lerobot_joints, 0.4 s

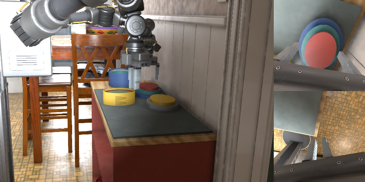R joints 126 48 -121 131 -73 16 -34, 410 -321 206, 0 0 -100, 40 -92 0, 15. L joints 99 25 -118 61 -72 19 35, 647 321 103, 0 0 -100, 100 -4 0, 110. Torso joints 675. Base. Camera 134 -1386 451, 25 94 -23, 97 -25 2
{"right_j1.pos": 125.9, "right_j2.pos": 48.3, "right_j3.pos": -120.5, "right_j4.pos": 131.3, "right_j5.pos": -72.9, "right_j6.pos": 15.7, "right_j7.pos": -34.3, "right_grip.pos": 14, "left_j1.pos": 98.9, "left_j2.pos": 24.6, "left_j3.pos": -118.1, "left_j4.pos": 60.6, "left_j5.pos": -72.4, "left_j6.pos": 19.0, "left_j7.pos": 34.8, "left_grip.pos": 100, "t1.pos": 675.0, "forward.pos": 0.0, "left.pos": 0.0, "turn_left.pos": 0.0}

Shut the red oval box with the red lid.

{"right_j1.pos": 125.8, "right_j2.pos": 48.3, "right_j3.pos": -120.5, "right_j4.pos": 131.3, "right_j5.pos": -72.9, "right_j6.pos": 15.7, "right_j7.pos": -34.3, "right_grip.pos": 14, "left_j1.pos": 97.7, "left_j2.pos": 20.9, "left_j3.pos": -117.5, "left_j4.pos": 57.9, "left_j5.pos": -72.3, "left_j6.pos": 19.1, "left_j7.pos": 36.0, "left_grip.pos": 100, "t1.pos": 675.0, "forward.pos": 0.0, "left.pos": 0.0, "turn_left.pos": 0.0}
